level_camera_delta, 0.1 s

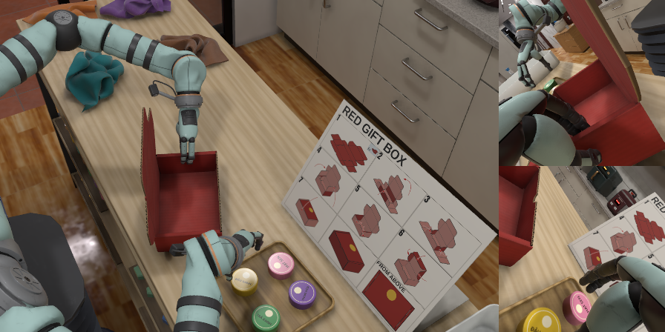R -11 949 617, 6 99 8, 57 -10 81, 73, tips 13 -3 104, 18 82 106, 4 82 106. L -152 955 912, -14 98 -17, -27 12 95, 17, tips 12 -25 104, 17 -55 105, 4 -56 105. Base. Camera 1897, 0 74 68, 100 0 0

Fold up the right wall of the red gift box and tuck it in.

R500500500500500500500i500500500m500500500 L503475529501491507512t501509500i500492500m499492500 B500500500
